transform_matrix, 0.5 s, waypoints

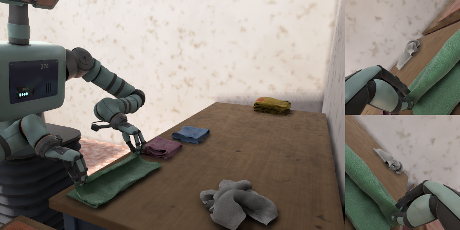R 398 -126 848, 37 2 -93, 93 2 37, 3, tips 13 31 105, 18 47 106, 3 45 106. L 420 128 848, 37 -4 -93, -92 12 -37, 3, tips 13 -30 105, 18 -46 105, 3 -46 106. Base. Camera 912 -646 1214, -41 88 -25, 91 42 1
right matrix: -0.027 0.929 0.368 0.398 1.000 0.021 0.019 -0.126 0.010 0.369 -0.930 0.848; gripper: 0.003; thumb: 0.013 0.031 0.105; index: 0.018 0.047 0.106; middle: 0.003 0.045 0.106
left matrix: -0.129 -0.922 0.366 0.420 -0.992 0.121 -0.043 0.128 -0.004 -0.368 -0.930 0.848; gripper: 0.003; thumb: 0.013 -0.030 0.105; index: 0.018 -0.046 0.105; middle: 0.003 -0.046 0.106
base: 0.000 0.000 0.000

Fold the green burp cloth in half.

right matrix: -0.028 0.929 0.369 0.395 1.000 0.022 0.020 -0.125 0.010 0.369 -0.929 0.844; gripper: 0.000; thumb: 0.012 0.032 0.104; index: 0.018 0.044 0.105; middle: 0.003 0.044 0.105
left matrix: -0.129 -0.920 0.369 0.418 -0.992 0.122 -0.043 0.128 -0.006 -0.371 -0.928 0.844; gripper: 0.000; thumb: 0.013 -0.033 0.103; index: 0.017 -0.044 0.105; middle: 0.003 -0.045 0.105
